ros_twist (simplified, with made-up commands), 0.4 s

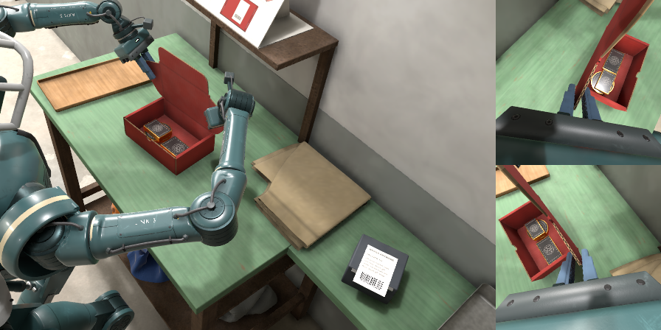R 589 -151 952, 32 52 -79, 90 -42 9, 14. L 589 134 952, 24 -54 -81, -96 -28 -9, 14. Base. Camera -112 -774 1780, 56 41 -72, 67 -73 11

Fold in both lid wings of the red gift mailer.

right_twist: {linear: {x: 0.000, y: 0.000, z: 0.000}, angular: {x: 0.00, y: 0.00, z: 0.00}}
right_gripper: {position: 0.000}
left_twist: {linear: {x: 0.000, y: 0.000, z: 0.002}, angular: {x: 0.00, y: 0.00, z: 0.00}}
left_gripper: {position: 0.000}
cmd_vel: {linear: {x: 0.000, y: 0.000}, angular: {z: 0.000}}
